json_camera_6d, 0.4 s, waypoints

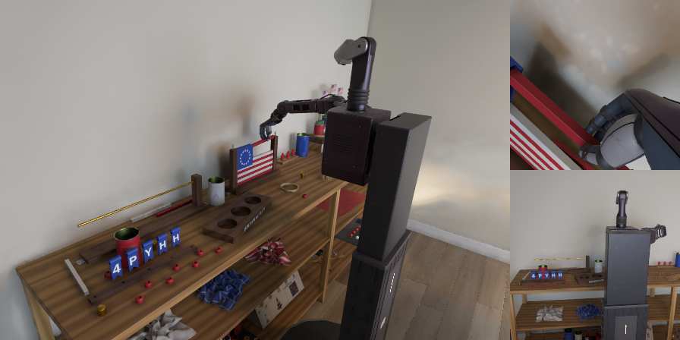R 54 -166 1719, -4 94 34, -83 -22 52, 9, tips 13 27 105, 18 48 106, 3 48 105, -11 49 101, -23 45 92. Base. Camera 701, 3 -93 -37
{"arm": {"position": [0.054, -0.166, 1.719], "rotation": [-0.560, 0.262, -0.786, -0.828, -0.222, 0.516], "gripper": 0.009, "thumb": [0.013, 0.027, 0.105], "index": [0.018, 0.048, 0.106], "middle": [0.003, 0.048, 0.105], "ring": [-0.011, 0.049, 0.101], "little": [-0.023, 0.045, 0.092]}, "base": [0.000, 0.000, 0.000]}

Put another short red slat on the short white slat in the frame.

{"arm": {"position": [0.053, -0.133, 1.732], "rotation": [-0.559, 0.245, -0.792, -0.828, -0.224, 0.515], "gripper": 0.000, "thumb": [0.014, 0.038, 0.101], "index": [0.018, 0.041, 0.103], "middle": [0.003, 0.047, 0.104], "ring": [-0.011, 0.048, 0.102], "little": [-0.023, 0.045, 0.092]}, "base": [0.000, 0.000, 0.000]}
